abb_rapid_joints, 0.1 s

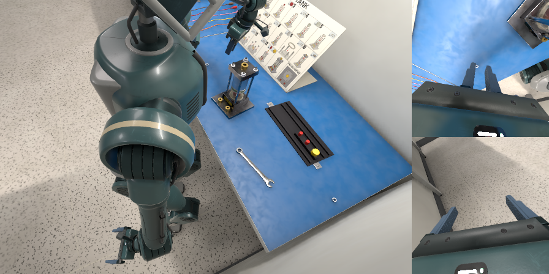R joints 1 24 -114 36 -79 43 -166, -183 -311 478, -82 -1 -57, -1 100 0, 110. L joints 113 86 -102 133 -77 109 16, 264 355 1029, -20 11 -97, -53 -85 1, 22. Torso joints 405. Base. Camera 134 -428 1568, 6 55 -84, 100 2 9
T_ROB_R: MoveAbsJ [1.1,24.2,-114.1,36.5,-79.1,42.9,-165.7], vmax, fine, tool0;
T_ROB_R: g_MoveTo 110.0;
T_ROB_L: MoveAbsJ [113.1,85.9,-102.1,132.9,-77.0,109.5,16.3], vmax, fine, tool0;
T_ROB_L: g_MoveTo 22.0;
Set_torso [405.4];
Set_base [0.0,0.0,0.0];

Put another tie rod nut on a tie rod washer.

T_ROB_L: MoveAbsJ [111.3,89.2,-102.8,132.4,-77.9,109.2,22.4], vmax, fine, tool0;
